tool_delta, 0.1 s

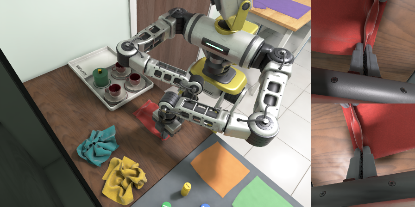R 137 734 514, -19 97 -18, -68 0 73, 3. L 74 736 454, 0 100 0, 67 0 -74, 4. Base. Camera 750, 4 76 65, 100 -5 0

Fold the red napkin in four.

R500501498499500500502 L500500498500500500496 B500500500
